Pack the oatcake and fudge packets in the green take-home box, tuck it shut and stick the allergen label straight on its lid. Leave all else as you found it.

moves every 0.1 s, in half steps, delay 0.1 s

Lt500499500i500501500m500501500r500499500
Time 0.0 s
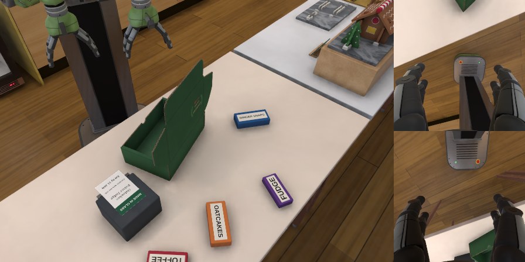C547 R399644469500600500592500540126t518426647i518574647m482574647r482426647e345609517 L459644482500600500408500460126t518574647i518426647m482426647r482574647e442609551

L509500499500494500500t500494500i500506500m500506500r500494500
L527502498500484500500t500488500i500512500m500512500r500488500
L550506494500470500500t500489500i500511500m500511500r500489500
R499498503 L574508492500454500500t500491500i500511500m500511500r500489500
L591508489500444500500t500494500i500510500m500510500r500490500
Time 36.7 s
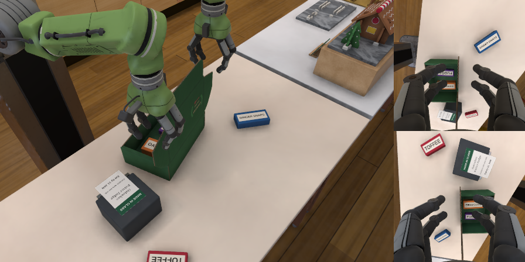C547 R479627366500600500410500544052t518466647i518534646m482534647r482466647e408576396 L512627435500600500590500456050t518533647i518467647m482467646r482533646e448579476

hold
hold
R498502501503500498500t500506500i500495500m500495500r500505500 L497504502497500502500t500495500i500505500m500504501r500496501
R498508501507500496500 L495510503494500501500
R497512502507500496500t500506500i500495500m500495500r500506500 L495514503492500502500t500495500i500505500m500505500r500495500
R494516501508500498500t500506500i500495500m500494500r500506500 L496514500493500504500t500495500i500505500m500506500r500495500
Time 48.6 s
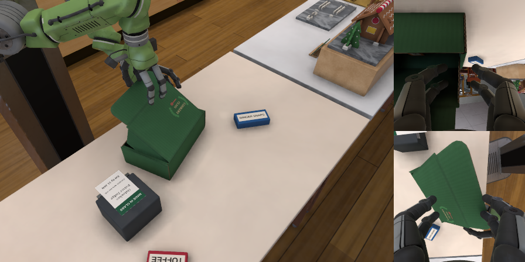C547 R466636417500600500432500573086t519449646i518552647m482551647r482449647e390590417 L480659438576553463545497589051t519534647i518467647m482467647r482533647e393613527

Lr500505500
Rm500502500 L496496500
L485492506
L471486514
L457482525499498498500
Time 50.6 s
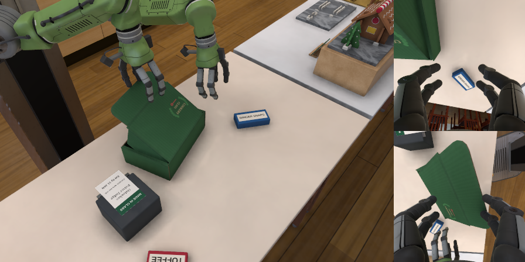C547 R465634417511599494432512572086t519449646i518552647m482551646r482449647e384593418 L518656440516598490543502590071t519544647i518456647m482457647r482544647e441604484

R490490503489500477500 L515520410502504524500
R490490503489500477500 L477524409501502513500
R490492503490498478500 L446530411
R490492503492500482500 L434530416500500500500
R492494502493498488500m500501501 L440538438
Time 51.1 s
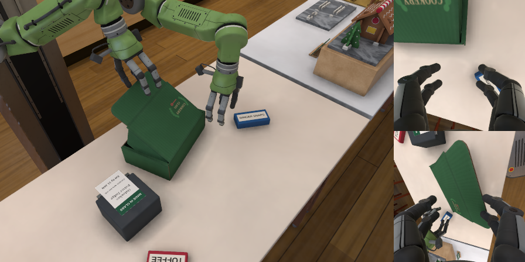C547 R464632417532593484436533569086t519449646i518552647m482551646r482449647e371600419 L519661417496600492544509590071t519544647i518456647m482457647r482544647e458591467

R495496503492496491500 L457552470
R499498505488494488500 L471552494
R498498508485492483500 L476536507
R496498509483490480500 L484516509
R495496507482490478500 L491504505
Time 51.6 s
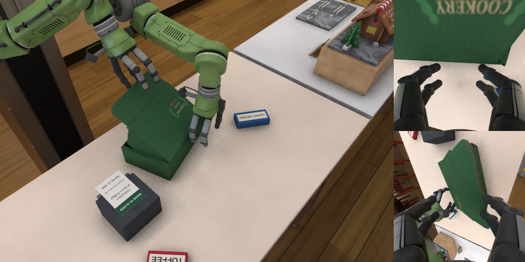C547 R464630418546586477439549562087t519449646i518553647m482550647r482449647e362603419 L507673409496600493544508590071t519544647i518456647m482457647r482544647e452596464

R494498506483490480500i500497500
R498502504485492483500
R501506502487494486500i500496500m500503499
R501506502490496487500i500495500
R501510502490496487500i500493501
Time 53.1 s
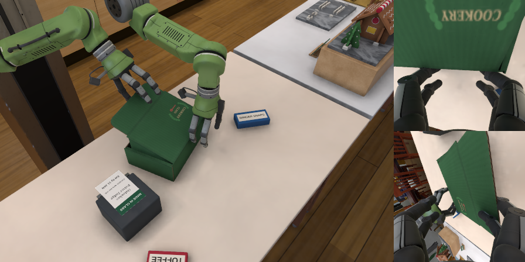C547 R465646418558576472448562558096t519449646i518561645m482547647r482449647e354610417 L508673409497600492543509590071t518544646i518457646m482457647r482544647e453595464

R520526486506506506500i500469503m500511499
R519516489i500467503 Lt501499500i500497500
R516506491498502497500i500466503m500508499
Ri500465502
Ri500463501 Li500497500
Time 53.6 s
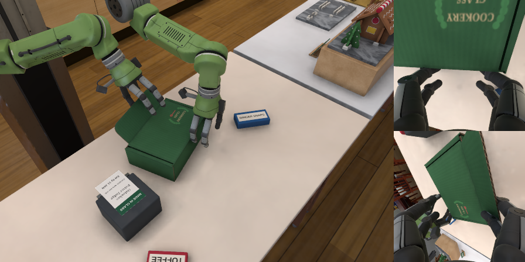C547 R467652416551583476445553565095t519449646i518561645m482552647r482449647e359610418 L509673409497600492543509590071t518544646i518457646m482457647r482544647e453595464

Ri500461501m500508499 Lt501499501
Ri500460500m500508499 L486502504i500496500
R505500497497504495500i500459500
R501502497500508493500i500458499
R496502498502510492500i500458498
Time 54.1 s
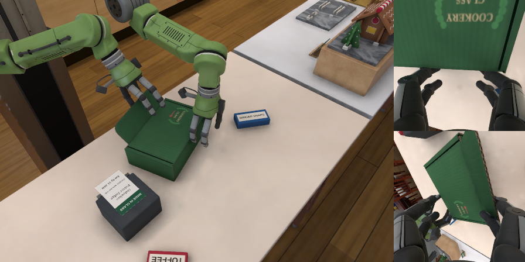C547 R466652416550583476447552567092t519449646i518557646m482549647r482449647e359610418 L508673409497600492543508590072t519544647i518456647m482457647r482544647e453595464

R494504497502510492500i500458497m500511498
R492504498502510492500m500512498
R492504498504512491500i500461496m500513498
R492504498504512491500i500462495m500514497 Lt500499499
R490504499505512493500i500464495m500515497
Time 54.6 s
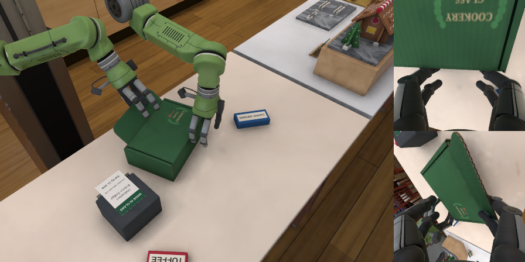C547 R463654416551582476456549575084t519449646i518549647m482547648r482449647e354611417 L508673409497600492543508590072t519544647i518456647m482457647r482544647e452595464

R490504499505512493500i500466495m500516497
R490504499503512494500i500469495m500517497
R487506498503512494500i500472496m500518497
R486506499504512495500i500474496m500519497
R483506503505510497500i500477497m500520497 Lt500501500
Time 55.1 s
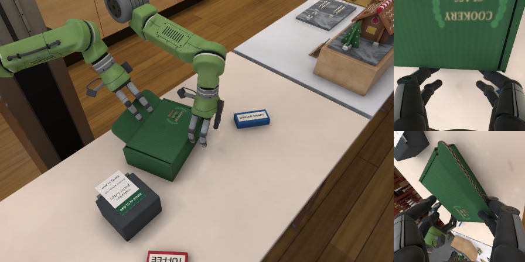C547 R460655416553581476466546582077t519449646i518542647m482546647r482449647e351611416 L507673409496600492543509590072t519543646i518455647m482457647r482544647e452595464

R480504505504510500500i500481497m500522496 Li500499500
R469496511502504503500i500484497m500523496
R461486520499494510500i500488498m500524496 Li500502500
R473484521496482516500i500491498m500523496
R495488512493474520500i500493499
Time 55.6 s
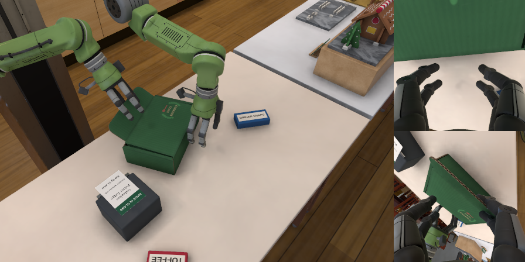C547 R453654418551583477469543585073t519449646i518538647m482549646r482449647e346610415 L507673409496600492544509590073t519544646i518454647m482457647r482544647e452596464

R515494505493470523500i500494499m500521497e542486513 Le502500499
R524496505494470525500i500494499
R527496503494468525500i500494499
R526496501493466523500i500494499
R524496502493466523500i500494500
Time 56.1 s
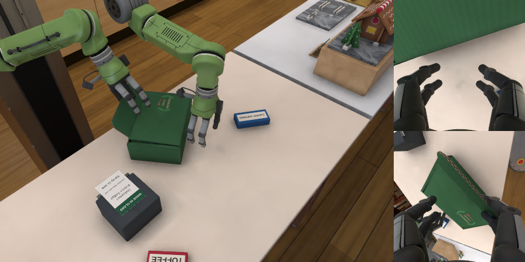C547 R456652420540591486441537572080t519449646i518546647m482553646r482449647e356608417 L507673409496600492544509590072t519544646i518455647m482457647r482544647e452596464

R523498503491466524500i500494500m500517498
R523496503491468524500i500494500m500515498
R525496504493470523500
R523496503494474517500m500514498
R514496501494480513500m500512498
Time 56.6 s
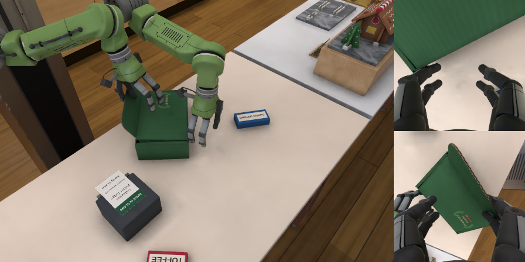C547 R463652421524597492417525550089t519449646i518554646m482555646r482449647e372603419 L507673409496600492544509590070t519544646i518457647m482457647r482544647e452596464

R507498500495488507500i500485501
Ri500483501m500510499 Li500498500
Ri500481501m500509499
Ri500480501m500508499 Li500497500
Ri500479501
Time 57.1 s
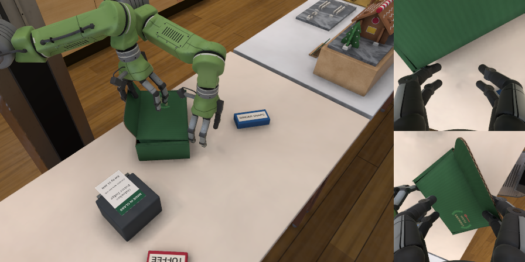C547 R464651421518598492412519543091t519449646i518557645m482555647r482449647e377601419 L507673409496600492543509590070t519544646i518458647m482457647r482544647e452596464

R501500497499500498500i500478501m500507498 L502492499
R500500496501504497500i500477501 L512478493i500496500
R497500495504512495500i500477501m500507498 L512454493
R493500495508520493500m500508499 L503428498
R489502493509524495500i500482500 L486426515502494499500
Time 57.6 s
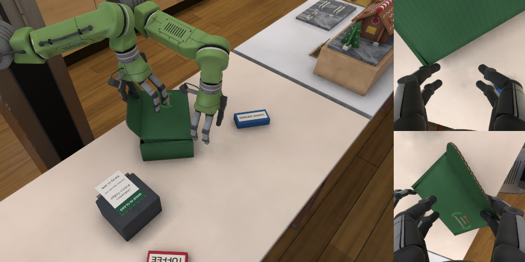C547 R464651420519598494415519549084t519449646i518549647m482550647r482449647e376602419 L509667408496600492544509590072t519544646i518455647m482457647r482544647e454594463

R486502492510524497500m500511499 L466442534503482501500i500501500
R487502494511526496500i500489500 L452468549504474500500
R489502493511526496500i500492500 L446486559506470499500i500502500
R489502493511526496500i500496500m500512498 L445496560507468500500
R489502493510526497500i500498500 L445500560507468500500
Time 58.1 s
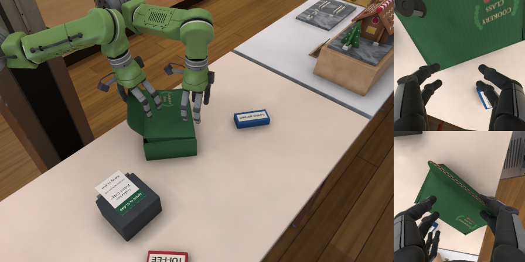C547 R461652418522598499430516570076t519449646i518541647m482551647r482449647e372604418 L499656419499600494525506597072t519544646i518455647m482457647r482544647e443600471

R487494494508520498500i500501500 L445500560507468500500
R483480494505512497500i500503500 L445500560505468501500
R477468497502506499500i500504500m500507499 L450500553504472500500
R474462499i500505500m500505500 L460500542504478500500
R475460501i500505500m500503500 L474500527504486500500
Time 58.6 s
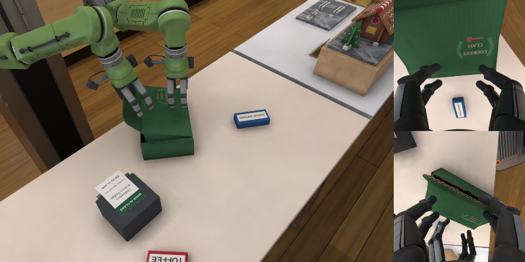C547 R457647417525597502441514580079t519449646i518544647m482557646r482449647e367605417 L486656434500600498498502600072t519544646i518456647m482457647r482544647e430607483

R481466499i500505500m500501500 L488500512503494501500
R487478498i500504500m500497500
Rm500494501
Rm500494501
Rm500495500
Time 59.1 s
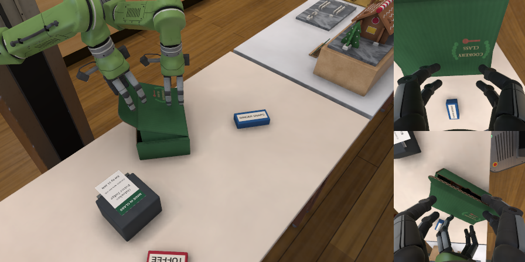C547 R454641416524597501441514579085t519449646i518550647m482555646r482449647e365603417 L484656436500600500494500600072t519544646i518456647m482457647r482544647e427608486

Rm500497500
L494504506500496500500
L485514511500490500500
R491492501 L483522515500490500500
R480482498 L485526514500490500500
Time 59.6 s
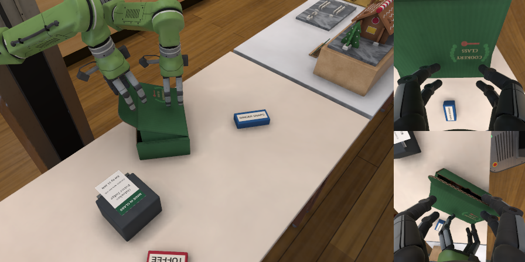C547 R454641416524597501440514579085t519449646i518550647m482551646r482449647e365603417 L483658437500600500489500599072t519544646i518456647m482457647r482544647e426608487

R479480496497496499500 L489526509
R484488496496492500500 L493526504
R495496496493488500500 L498526501
R504502495491484501500 L503522498502502499500i500502500
R510506497488484500500 L509516492502508499500i500502500
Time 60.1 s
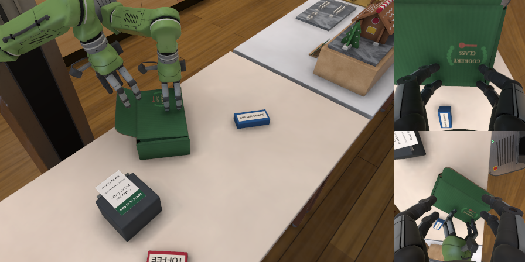C547 R450638415524597499435517574085t519449646i518550647m482551647r482449647e362601417 L481664438500600499486501599072t519544646i518455646m482457647r482544647e423611489

R510508497490484499500 L516510484502516499500
R509508495490484499500 L519508477500522500500
R509508495491484501500 L519508473501524502500m500497500
R509508495491484501500 L520508470501526502500i500498501m500496500r500497500
R510506494490484499500 L520508470500526500500i500497501r500496500
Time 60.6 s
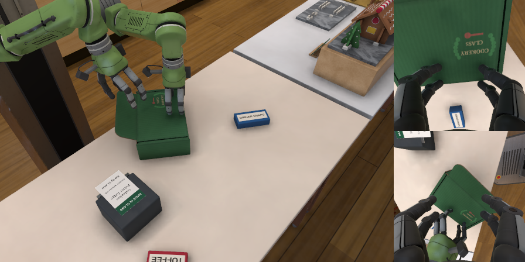C547 R453640414525597494425523562085t519449646i518550647m482551647r482449647e363601418 L485665433500600500503500600068t519544646i518459646m482460646r482546647e428610485

R509506495490484499500 L517508469502524499500i500495501m500494500r500499500
R507506496490484499500 L514506469502524499500i500493501m500494500
R509508495490484499500 L513506467502524499500i500491501m500495501
R510510494490484499500 L512506465502524499500i500490501
R514518492493486500500 L510506466502524499500i500490501
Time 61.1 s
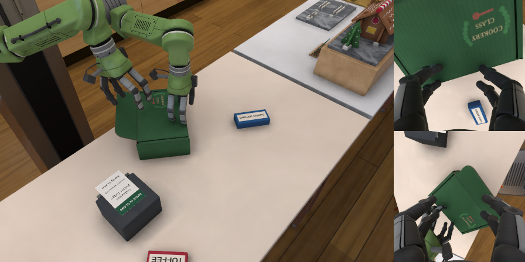C547 R456642413527596489417529547085t519449646i518550647m482551647r482449647e364602418 L490665425500600499525501597068t519544646i518460646m482455646r482544646e434607478

R520528491495490499500 L508508465502524499500i500491501
R523534489 L505508469502522499500i500492501
R521532488497498499500 L503508477502516499500i500492501
R514522492 L501508486502510499500
Li500492501
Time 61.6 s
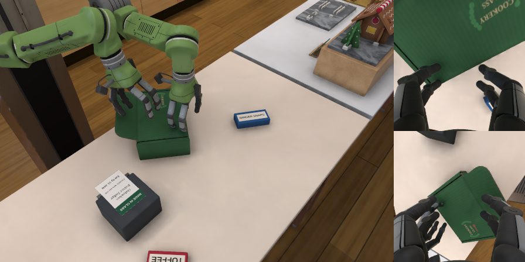C547 R461650410528595487414531540085t519449646i518550647m482551647r482449647e368604418 L493665417500600499542501591071t519544646i518457646m482455647r482544646e438604472

Lm500498500
Lm500499500
hold
R499492494 L497498499m500501500
R501482486 L498484501m500502500
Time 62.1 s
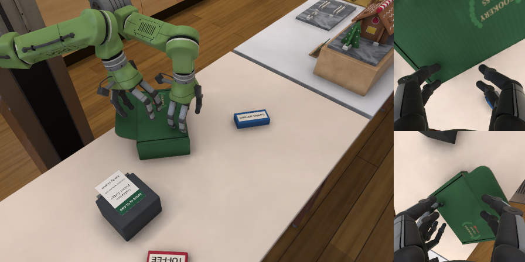C547 R461650410528595486414531541085t519449646i518550647m482551647r482449647e368604418 L493665417499600498543502590072t519544646i518456647m482454647r482544646e438604472

R511478471502490503500 L496462509503506498500
R524482454502476508500 L489444525502514496500i500504499
R540494442502462511500 L474454550502528496500i500506499
R550510434501452513500 L460478574504542495500i500506499
R553520432502448515500 L452496588506550494500
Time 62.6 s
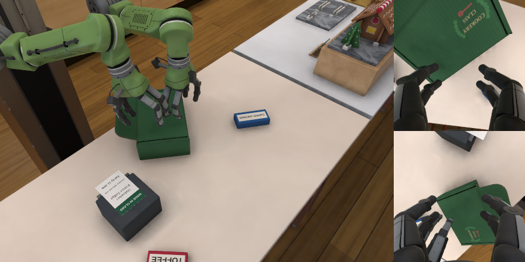C547 R468648398524597494406524522085t519449646i518550647m482551647r482449647e376601415 L489655424502600500556499583074t519544646i518454647m482456647r482544646e435603476

R554526434502446515500 L448502590508552493500
R543540447500456512500 L447502589509554495500
R525558467500474507500 L447500589507554496500
R508558486 L447500591506552494500
R499544498499498498500 L445500592506552494500
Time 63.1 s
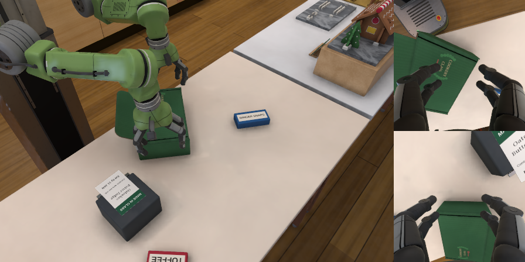C547 R479659385513599502402513487085t519449646i518550647m482551647r482449647e396596406 L477655448509600502588491547072t519544646i518456646m482456647r482544646e416607495

R495526503 L449512583506548494500
L459528568504540495500
L472538544503526498500
L489536518
L498526504503502501500
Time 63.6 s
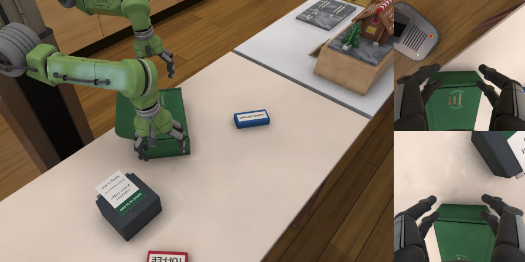C547 R478663385514599502402514486085t519449646i518550647m482551647r482449647e396598406 L467661465514599501598486514072t519544646i518456646m482456647r482544646e398607510

L500512500
hold
R497498502
hold
hold
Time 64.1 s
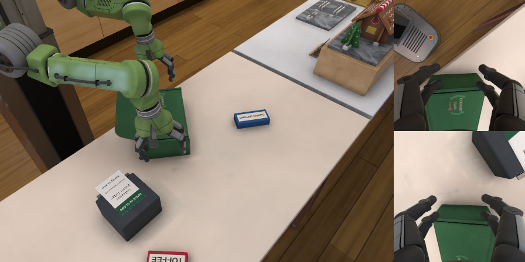C547 R479664385514599502402514487085t519449646i518550647m482551647r482449647e396598406 L467664465513599502598486514072t519544646i518456646m482456647r482544646e397608510

R498516501 L499516498
R498536504 L500534496
R498550508 L499548491
R498552513 L498552489
R496538516 L500538484
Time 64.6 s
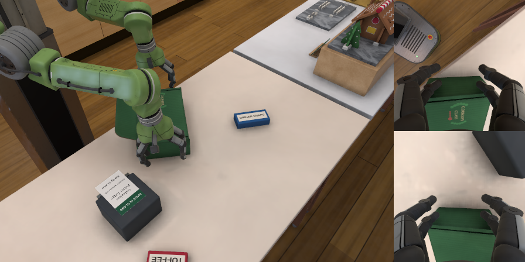C547 R479672386513599502402513486085t519449646i518550647m482551647r482449647e397599406 L467672464513599502598487514072t519544646i518456646m482456647r482544646e398609510

R493516520 L502518483
R490504511500504500500 L508506486499506498500
R489500497500510500500 L517500490499512498500
R484500488500518500500 L531498486500518500500
R481500483500524500500 L542498480500522500500
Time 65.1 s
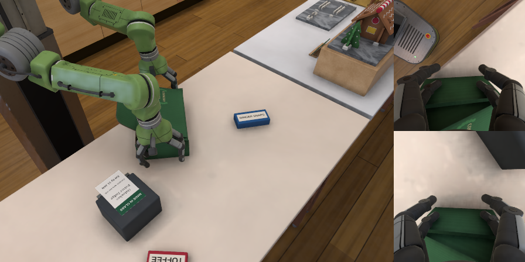C547 R477675388514599501401514491085t519449646i518550647m482551647r482449647e395601407 L470676460514599501599486509072t519544646i518456646m482456647r482544646e401611508

R479500480500526500500r500499500 L547498477500526500500
R477500481500528500500 L548498475500528500500
R474500483500530500500 L546498471500528500500
R473500486500528500500 L543498470499528498500
R472500488500528500500 L540498470499528498500e539492472
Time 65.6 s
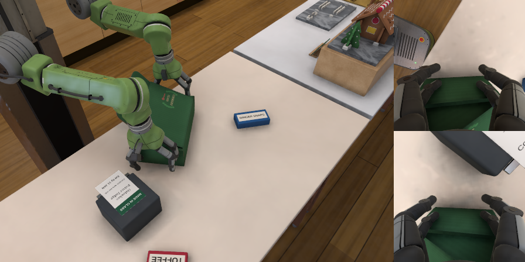C547 R471676382514599498402514515085t519449646i518550647m482551647r482449647e390603407 L482676454513599498598487485072t519544646i518456646m482456647r482544646e410612501

R472500488500528500500 L539498468502528499500
R472498488500528500500 L537498464502528499500
R473498490500526500500 L534498464500526500500
R479498492500522500500 L526498469500520500500m500502499r500501500
R485498495498516501500 L517496481500514500500
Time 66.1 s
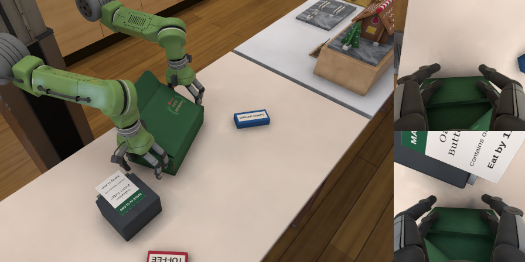C547 R465676379513599495408514538085t519449646i518550647m482551647r482449647e385605408 L493676446512599495591487462072t519544646i518456646m482455647r482544646e420610494

R488488491 L511492498499508498500m500502500
R487474486 L510482513
R491442489 L506452515m500500501
R495416499 L501426506500498500500m500499500
R497400506499500498500 L497418495501486502500
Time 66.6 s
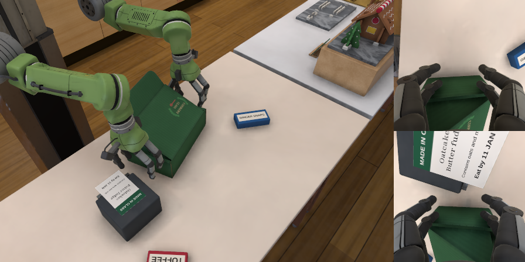C547 R462667376512599494410514542085t519449646i518550647m482551647r482449647e382604408 L496669446513599493589486458072t519544646i518456646m482457647r482544646e423609493

R494406517499500498500 L497430483500470504500m500499500
R488434539497500495500 L497460471500454504500
R485464562498500492500 L497488463499444505500
R481482574497500490500 L495500459497438506500
R481488583496502489500 L492502454495436507500m500496500
